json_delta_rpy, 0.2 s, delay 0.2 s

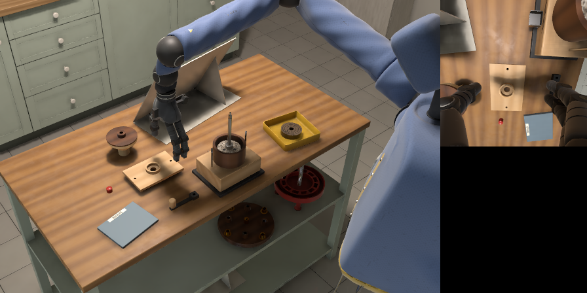R 828 -24 983, 1 4 -100, -92 39 1, 129, tips 0 -76 177, 15 75 178, -15 75 178. Camera 23 1093 2122, 36 -67 -64, -87 -49 1

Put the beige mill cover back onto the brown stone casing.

{"arm": {"position": {"x": 1.4, "y": -0.8, "z": -10.5}, "rotation": {"roll": -0.4, "pitch": 0.3, "yaw": 0.0}}}
